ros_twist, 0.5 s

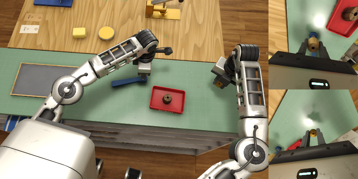R 561 -362 96, 0 0 -100, -35 -94 0, 23. L 546 -59 74, 0 0 -100, -98 -20 0, 36. Base. Camera 140 -127 843, 38 10 -92, 26 -97 0

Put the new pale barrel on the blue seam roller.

right_twist: {linear: {x: 0.000, y: 0.000, z: 0.000}, angular: {x: 0.00, y: 0.00, z: 0.00}}
right_gripper: {position: 0.000}
left_twist: {linear: {x: -0.001, y: 0.001, z: -0.061}, angular: {x: 0.00, y: 0.00, z: 0.00}}
left_gripper: {position: 0.000}
cmd_vel: {linear: {x: 0.000, y: 0.000}, angular: {z: 0.000}}
